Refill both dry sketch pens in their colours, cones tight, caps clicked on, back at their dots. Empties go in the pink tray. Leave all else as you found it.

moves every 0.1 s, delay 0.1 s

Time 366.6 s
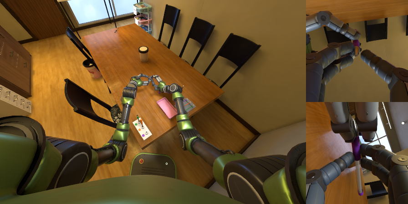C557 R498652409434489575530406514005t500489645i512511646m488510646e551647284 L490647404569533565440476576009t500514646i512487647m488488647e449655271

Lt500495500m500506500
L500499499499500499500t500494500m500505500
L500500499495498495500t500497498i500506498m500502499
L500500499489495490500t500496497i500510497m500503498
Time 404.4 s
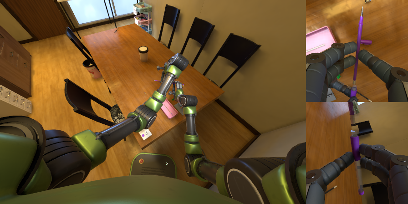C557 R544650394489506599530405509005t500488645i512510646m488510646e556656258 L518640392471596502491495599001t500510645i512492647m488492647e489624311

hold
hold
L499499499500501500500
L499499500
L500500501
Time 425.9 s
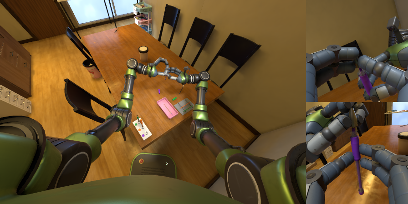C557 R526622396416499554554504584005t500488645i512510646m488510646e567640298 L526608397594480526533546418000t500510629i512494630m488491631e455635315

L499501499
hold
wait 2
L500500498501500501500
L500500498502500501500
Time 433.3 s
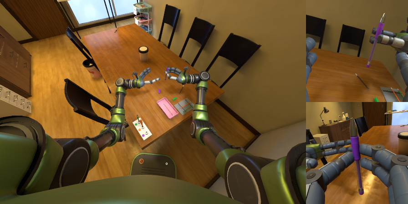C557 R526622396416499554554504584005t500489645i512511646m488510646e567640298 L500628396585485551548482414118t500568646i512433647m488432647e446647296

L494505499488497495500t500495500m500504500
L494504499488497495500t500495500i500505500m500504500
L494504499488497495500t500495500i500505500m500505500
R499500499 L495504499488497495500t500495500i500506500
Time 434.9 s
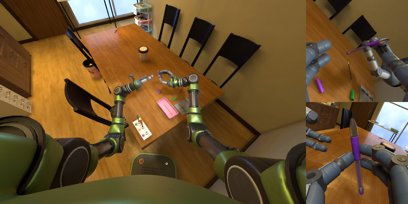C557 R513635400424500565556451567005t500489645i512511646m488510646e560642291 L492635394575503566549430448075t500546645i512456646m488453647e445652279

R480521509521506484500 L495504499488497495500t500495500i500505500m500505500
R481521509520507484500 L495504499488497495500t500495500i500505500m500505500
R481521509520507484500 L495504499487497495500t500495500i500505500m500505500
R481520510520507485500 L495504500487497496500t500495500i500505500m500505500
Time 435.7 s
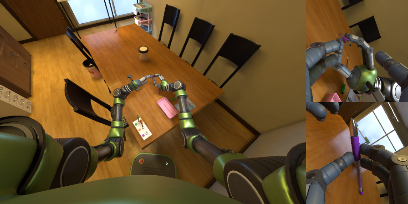C557 R501649408433492574538411526005t500489645i512511646m488510646e552646285 L488639394571515569543414474052t500535645i512467646m488464647e445654274

R494505502506502495500 L495504500488497495500t500495500i500505500m500505500
L495504500488497496500t500495500i500505500m500505500
L495504500487497496500t500495500i500505500m500505500
L495505500487497496500t500495500i500505500m500505500
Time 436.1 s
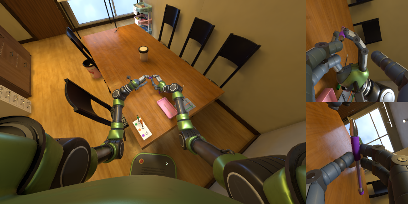C557 R498652409434490575532407516005t500489645i512511646m488510646e551646285 L486641394570521568539409488041t500529645i512472646m488469647e445654272

L495504500488497495500t500495500i500504500m500505500
L495504499488497495500t500495500i500504500m500505500
L495504499488497496500t500495500i500504500m500505500
L495503500489497496500t500495500i500504500m500505500
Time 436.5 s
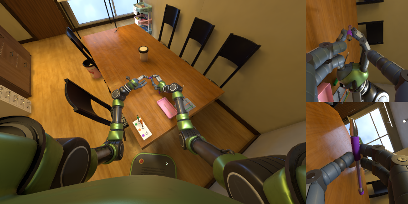C557 R498652409434490575532407516005t500489645i512511646m488510646e551646285 L485643395569527567534406503030t500523645i512477646m488475647e445655271

L496502500491498497500i500504500m500505500
L497502500494499498500i500503500m500505500
Lt500497499m500503499
Lt500499500m500502500
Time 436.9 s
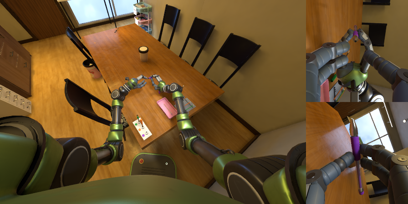C557 R498652410434490575532407516005t500489645i512511646m488510646e551646285 L483644395569532566530406514021t500519645i512481646m488480647e445655270

Lt500497499i500502499m500502499
Lt500501500i500501500m500501500
hold
Lt500502501
hold
hold
R501500499
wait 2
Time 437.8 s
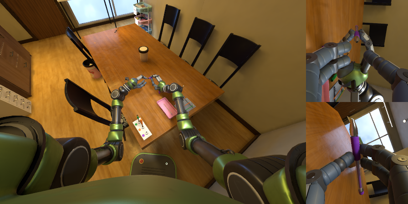C557 R498652410434490575532407516005t500489645i512511646m488510646e551646285 L483644395569533565530406516018t500518646i512483646m488483646e445655270

hold
L502500501
L505501503
L508503507499500500500
L511504510
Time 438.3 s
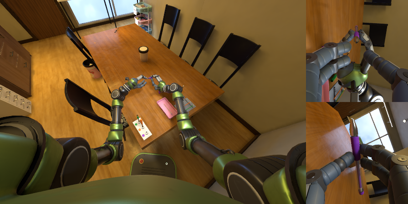C557 R498652410434490575532407516005t500489645i512511646m488510646e551646285 L483644395569533565530406516018t500518646i512483646m488483646e445655271

L513505513
L514506513
L513505512
L511504509
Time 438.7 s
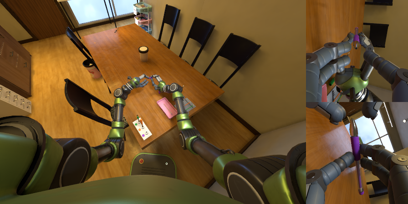C557 R498652410434490575532407516005t500489645i512511646m488510646e551646285 L487646400569533565530406516018t500518646i512483646m488483646e446654274

L508503506
L505501503t500495500i500503501m500503501
Li500504501m500504501
Lt500494500i500505500m500505500
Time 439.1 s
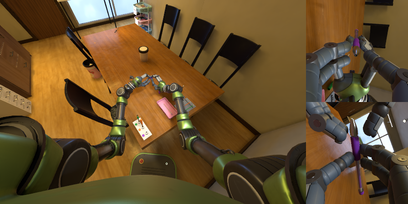C557 R498652409434490575532407516005t500489645i512511646m488510646e551646285 L490648402569533565530406516017t500518646i512484646m488483646e446653277

Lt500494500i500506500m500506500
Lt500494500i500506500m500506500
Lt500494500i500501500m500506500
Lt500499500i500500499m500506500
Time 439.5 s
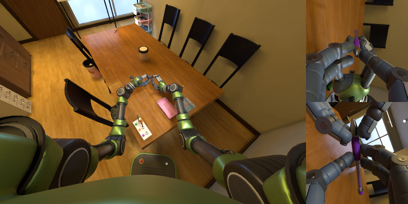C557 R498652409434490575532407516005t500489645i512511646m488510646e551646285 L490648402569533565530406516005t500511646i512488647m488489647e446653277

L501499500t500497499i500505498m500502499
L501500500502501501500t500496497i500508497m500502498
L501500500509505509500
L500501499519509518500t500495498m500501499
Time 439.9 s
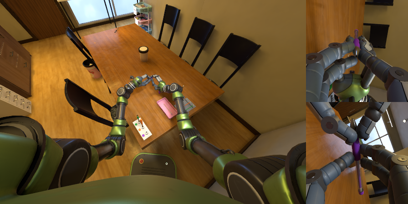C557 R498652409434490575532407516005t500489645i512511646m488510646e551646285 L491648403569533565530406516000t500509646i512489647m488494646e446653277

L499501499531515529500i500507498
L499502499540519537500
L499502500545522542500
L498502500547523544500
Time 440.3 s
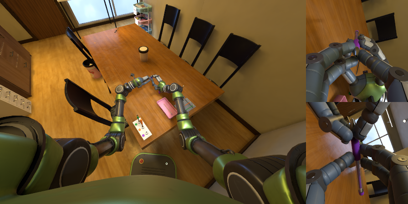C557 R498652410435490575532407516005t500489645i512511646m488510646e551646285 L490649403568533565555418484000t500508645i512489647m488495645e445651283

L498501501547524545500
L498501501547524545500
L498500501547523545500
L498500501547523545500
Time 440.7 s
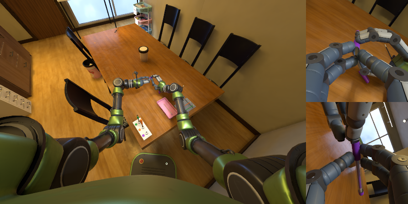C557 R498652409435490575532407516005t500489645i512511646m488510646e551646284 L490649403568533565573476436000t500508645i512489647m488495645e444647292

L498499501547523545500
L498498502547523545500
L499497502547523545500
L499497502547523546500
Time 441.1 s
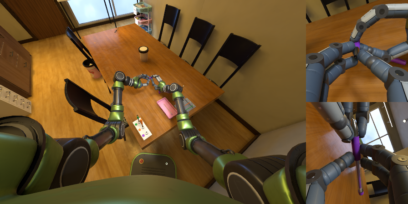C557 R498652409435490575532407516005t500489645i512511646m488510646e551646284 L489650404569532565547549427000t500508645i512489647m488495645e445645296

L500496501547523546500
L500496501547523546500
L501496501548523545500
L501496501548522545500
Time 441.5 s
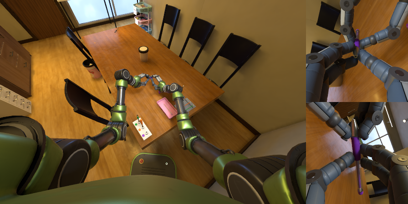C557 R498652409435490575532407516005t500489645i512511646m488510646e551646284 L489649405569533565492592461000t500508645i512489647m488495645e448646295

L501496500548522545500
L502496499548522545500
L502496498548522545500
L503497498548523545500
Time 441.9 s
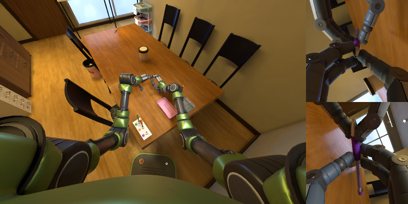C557 R498652409434490575532407516005t500489645i512511646m488510646e551646284 L489648405569533564443580520000t500508645i512489647m488495645e451649287

L503497497549523545500
L503498497548522544500
L502499496543519538500
L502499497535515531500t500497499i500505498
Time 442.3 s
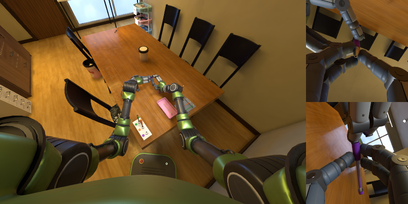C557 R498652410434490575532407516005t500489645i512511646m488510646e551646285 L490647405569534564429519567000t500508645i512489647m488495645e450653276

L501499498523510520500t500499500i500502500
Lt500501500i500499500m500499500
Lt500502500i500498500m500497500
Lt500503499i500497499m500496500
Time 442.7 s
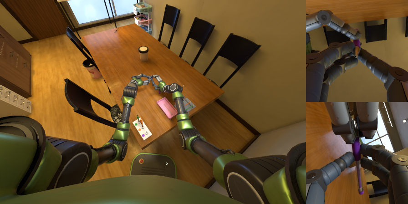C557 R498652410434490575532407516005t500489645i512511646m488510646e551646285 L490647404569533565440476576000t500509646i512488648m488495645e450654272

Lt500504499i500496499m500495500
Lt500508500i500493499m500492501
Li500497500m500492501
hold
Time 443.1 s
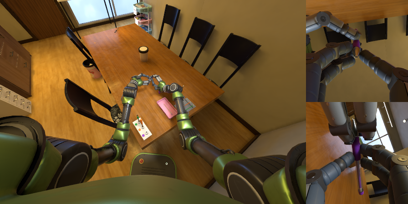C557 R498652409434490575532407516005t500489645i512511646m488510646e551646285 L490647404569533565440475576010t500513645i512484647m488490645e450654272

Li500501500
hold
hold
L500499499490495491500
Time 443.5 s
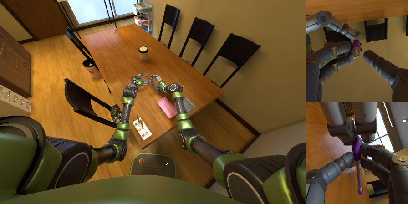C557 R498652410434490575532407516005t500489645i512511646m488510646e551646285 L490647404569533565440476576018t500518646i512483647m488484646e450654272

L499499500479490480500
L498499501465483468500
L497500502456478459500
L497500502451475455500
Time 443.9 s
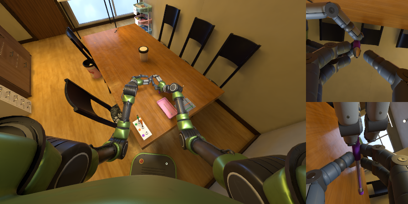C557 R498652410434490575532407516005t500489645i512511646m488510646e551646285 L490647405569533564429511570018t500518646i512483647m488484646e450654274

L497501501449474453500
L497502500448475452500
L498502499447475452500
L498503498447475452500
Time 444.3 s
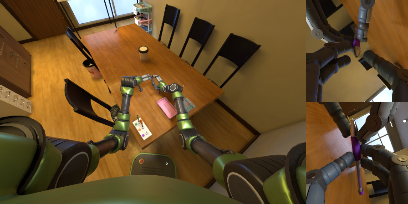C557 R500652413435490575532407516005t500489645i512511646m488510646e551647288 L490648409569532565441578523018t500518646i512483647m488484646e451651288

L499503498447476452500
L499503497448476452500
L499502497448476452500
L500502496448475452500
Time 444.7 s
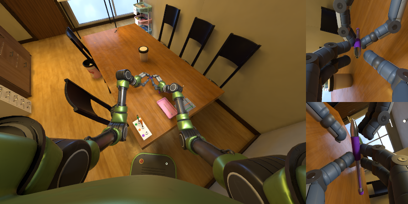C557 R500652413435490575532407516005t500489645i512511646m488510646e551647287 L490649409568533565495591459018t500518646i512483647m488484646e449646298

L501502496448475451500
L502501495448475451500
L502500496448475451500
L503499495448476451500
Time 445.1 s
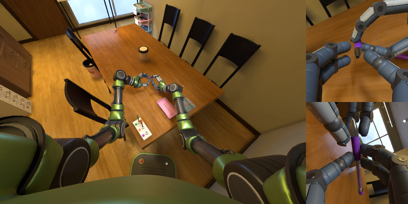C557 R498652409434490575532407516005t500489645i512511646m488510646e551646284 L489649404567534566553540425018t500518646i512483647m488484646e445645297

L502499495448475450500
L503498496449475450500
L503497496449475450500
L503497497449475451500
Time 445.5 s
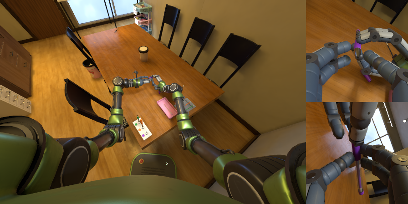C557 R498652409434490575532407516005t500489645i512511646m488510646e551646284 L490649403568535565573460445018t500518646i512483647m488484646e444647292

L503496497450475452500
L502496498455478457500
L502497498464481464500
L501498498477488477500
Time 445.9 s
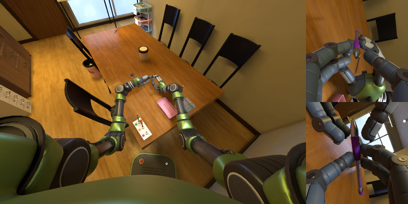C557 R498652409434490575532407516005t500489645i512511646m488510646e551646284 L490648403569535564545411500018t500518646i512483647m488484646e445651282

L501499498489493488500
L500498499
hold
hold
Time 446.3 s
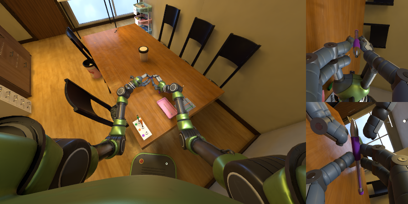C557 R498652410434490575532407516005t500489645i512511646m488510646e551646285 L490648403569533565530406517018t500518646i512483647m488484646e446653277

hold
Lt500495500i500505500m500504501
hold
Lt500495500i500505500m500504500
Lt500495500i500506500m500506500
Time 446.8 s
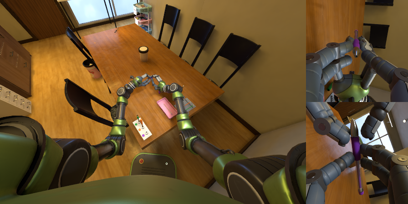C557 R498652409434490575532407516005t500489645i512511646m488510646e551646285 L491648403568533565530406517011t500514646i512486647m488486647e446653277

Lt500495500i500506500m500506500
Lt500495500i500506500
Lt500499500i500500499m500506500
Lt500497498i500504498m500502499
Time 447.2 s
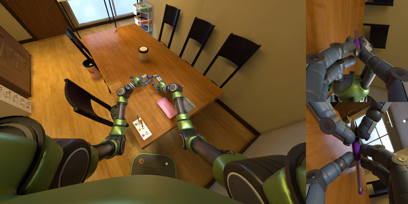C557 R498652409434490575532407516005t500489645i512511646m488510646e551646285 L490648403568533565530406517003t500510646i512489648m488492647e446653277

Lt500494497i500507497m500503498
Lt500493497i500508497m500502498
L500500499505503505500i500508497m500502498
L500500499513507513500t500496499i500507498m500500499
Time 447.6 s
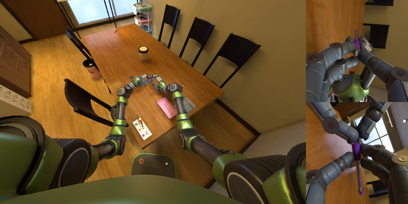C557 R498652409434490575532407516005t500489645i512511646m488510646e551646285 L491648403568533565530406516000t500509645i512489647m488496645e446653277

L499501499525512524500t500498499i500506498m500499500
L499502499536518533500m500498501
L498502500543521540500
L498502500546523543500
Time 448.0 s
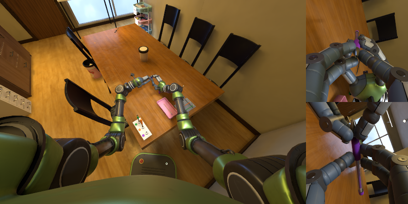C557 R498652410434490575532407516005t500489645i512511646m488510646e551646285 L490649403568533565555418484000t500510645i512490647m488495645e445652282

L498502500547524544500
L498501500547525545500t500496499i500506498m500501500
L498501500547524545500
L498500501547524545500t500495498i500507497m500502499
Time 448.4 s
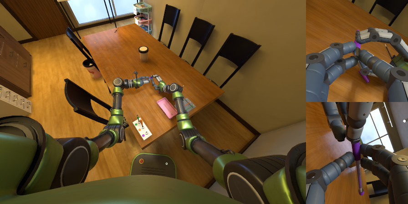C557 R498652409435490575532407516005t500489645i512511646m488510646e551646284 L490650403569533565573476435000t500510645i512490647m488495645e444647291

L498499502547524544500t500494497i500508497
L498498502547524545500
L499497502547524545500t500495498
L499497502547523545500
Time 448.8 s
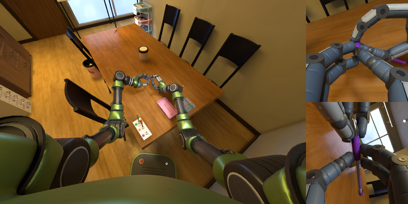C557 R498652409435490575532407516005t500489645i512511646m488510646e551646284 L489650404569533564546549426000t500509645i512490647m488496645e444644297

L499497502547523545500
Rt500515494i500486494 L499497501547523545500
L500496500547523545500
L501496500548523545500
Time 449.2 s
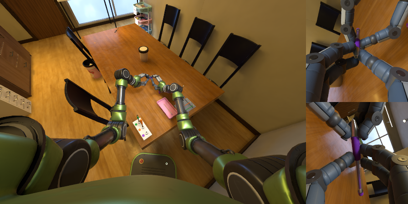C557 R498652409435490575532407516005t500489645i512511646m488510646e551646284 L488649405569533564492592461000t500509645i512490647m488496645e448645296

L501496500548523545500
L501496499548523545500
L502496499548523545500
L503496498548523545500
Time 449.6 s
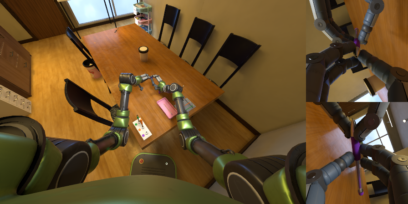C557 R500652413435490575532407516005t500489645i512511646m488510646e551647288 L490648409570534563443579521000t500509645i512490647m488496645e451649292

L503497497548523545500
L503498497548523544500
L502498497545521541500
L502499497540518535500
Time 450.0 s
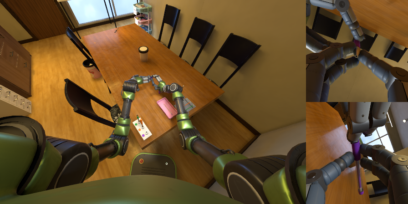C557 R498652410434490575532407516005t500489645i512511646m488510646e551646285 L490647405569535563429519567000t500509645i512490647m488496645e451653278

L501499498529513526500t500498499i500504498
L500499499517507514500t500501500i500500501
Lt500502500i500498500m500498500
Lt500503500i500497500m500497500
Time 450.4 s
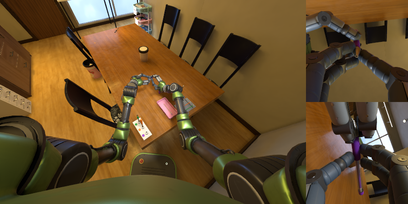C557 R498652410434490575532407516005t500489645i512511646m488510646e551646285 L490647404568535564439478577000t500509645i512489647m488496645e450654273

L500499499501500500500t500504500i500497499m500495500
Lt500506500i500494499m500491501
Lm500491501
Lt500504501i500497500m500492502
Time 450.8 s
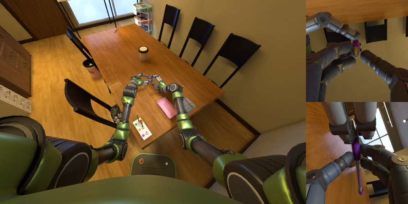C557 R498652409434490575532407516005t500489645i512511646m488510646e551646285 L490647405568534565440476576011t500515645i512484647m488490645e450654272

Lt500502500
Lm500497501
L500499499495497495500t500501500i500501500
L500499500486493487500
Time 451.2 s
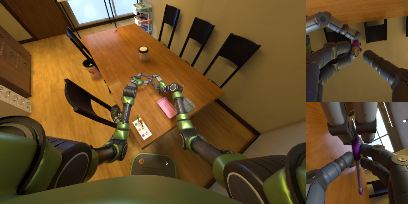C557 R498652410434490575532407516005t500489645i512511646m488510646e551646285 L490647405568534565440476576017t500517645i512482647m488484646e450654272

L499499500473487476500
L498500501462482465500
L498500501455478458500
L497501501451476455500
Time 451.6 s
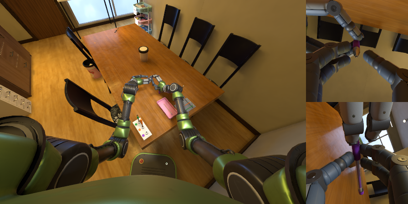C557 R498652410434490575532407516005t500489645i512511646m488510646e551646285 L490647405569534564428518567018t500518645i512483647m488484646e450653275

L497502500450475455500
L497502500449476455500
L498502499449476455500
L499502498449476454500
